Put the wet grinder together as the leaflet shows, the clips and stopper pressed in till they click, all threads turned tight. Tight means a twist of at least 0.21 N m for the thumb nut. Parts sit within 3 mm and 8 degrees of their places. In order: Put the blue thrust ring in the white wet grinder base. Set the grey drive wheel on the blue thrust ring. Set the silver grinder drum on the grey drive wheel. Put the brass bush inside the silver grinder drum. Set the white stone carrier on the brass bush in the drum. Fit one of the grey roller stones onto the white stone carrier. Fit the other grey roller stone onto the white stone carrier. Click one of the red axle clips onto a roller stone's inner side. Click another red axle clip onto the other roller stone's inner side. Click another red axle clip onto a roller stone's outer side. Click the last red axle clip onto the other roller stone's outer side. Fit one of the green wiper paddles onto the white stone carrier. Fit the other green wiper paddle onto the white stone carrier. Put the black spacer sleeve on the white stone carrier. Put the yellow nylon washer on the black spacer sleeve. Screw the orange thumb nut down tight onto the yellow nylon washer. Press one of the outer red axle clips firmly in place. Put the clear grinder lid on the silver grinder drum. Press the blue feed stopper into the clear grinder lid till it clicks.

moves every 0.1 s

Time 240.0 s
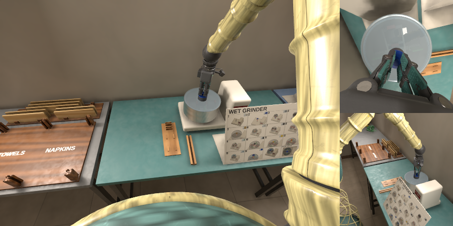C547 R545636423500600500462500408016e556492341

R500501499500500500540
R500501499500500500540
R500501499500500500540
R500499500500500500530
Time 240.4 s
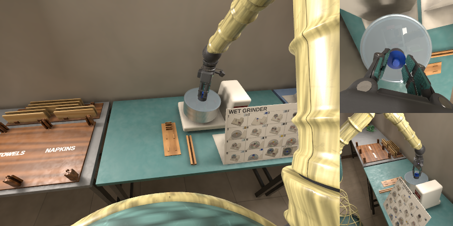C547 R545637423500600500461500408055e556492341

hold
hold
R499498500
R499492500
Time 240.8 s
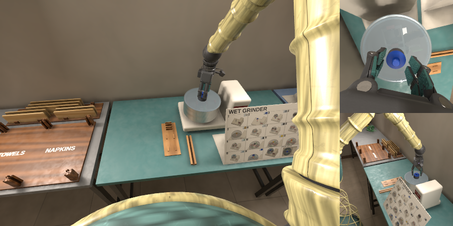C547 R545636423500600500461500408060e556492341

R500482499
R500469498
R500460496e504479480
R500457489e506475475
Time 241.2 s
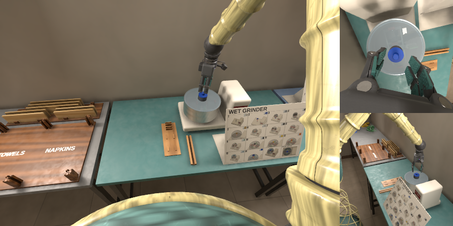C547 R545624422500600500461500408060e556485335

R502461480
R503466468
R504471460
R504476456
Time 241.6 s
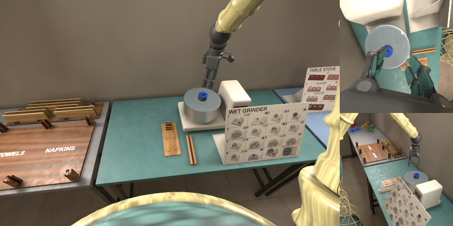C547 R547610409500600501461501408060e558472320

R504482458e507477467
R503489469
R503494482499499500500
R501498493
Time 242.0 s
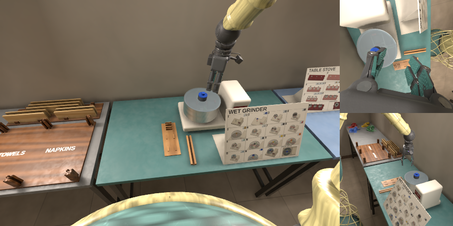C547 R548604396500600501462501408060e560465309

hold
hold
hold
hold
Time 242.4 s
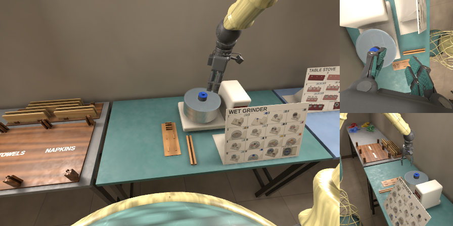C547 R548604395500600500462500408060e560465309

hold
hold
hold
hold
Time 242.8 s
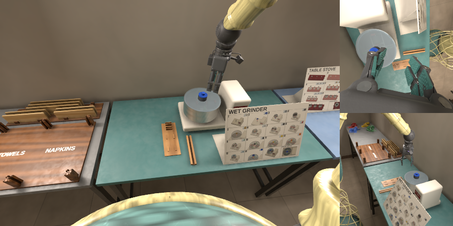C547 R548604395500600500462500408060e560465309

hold
hold
hold
hold
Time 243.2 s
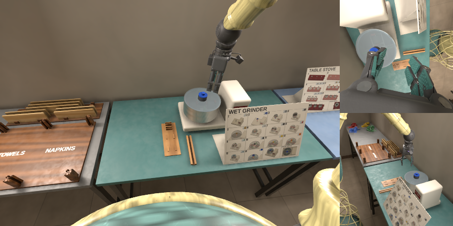C547 R548604395500600500462500408060e560465309

done
